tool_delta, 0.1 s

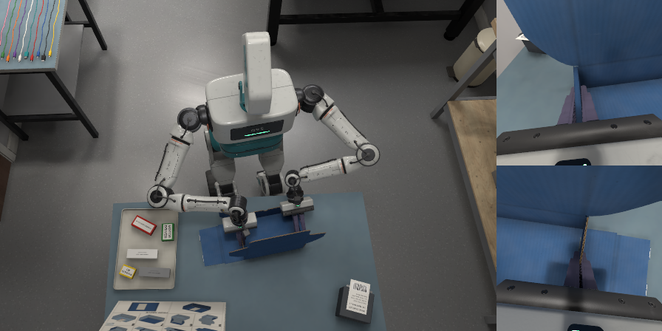R 12 1636 340, 7 94 -32, -98 0 -20, 2. L 258 1622 352, 17 56 -81, -98 0 -21, 10. Base. Camera 1654, 2 92 39, 100 -2 0

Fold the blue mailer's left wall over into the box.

R495501509501498499498 L491499508501503500499 B500500500
